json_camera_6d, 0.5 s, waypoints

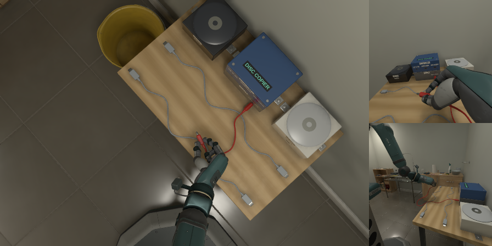R 48 55 1253, -33 -63 71, 91 -42 5, 1, tips 16 36 124, 16 58 125, 7 45 63. Base. Camera 1373, 1 -10 -100
{"arm": {"position": [0.048, 0.055, 1.253], "rotation": [-0.268, -0.657, -0.704, 0.906, -0.421, 0.048], "gripper": 0.001, "thumb": [0.016, 0.036, 0.124], "index": [0.016, 0.058, 0.125], "middle": [0.007, 0.045, 0.063]}, "base": [0.000, 0.000, 0.000]}

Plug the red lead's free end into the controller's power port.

{"arm": {"position": [0.048, 0.055, 1.253], "rotation": [-0.269, -0.657, -0.704, 0.905, -0.422, 0.048], "gripper": 0.000, "thumb": [0.017, 0.044, 0.121], "index": [0.017, 0.049, 0.122], "middle": [0.007, 0.045, 0.063]}, "base": [0.056, -0.003, -0.091]}
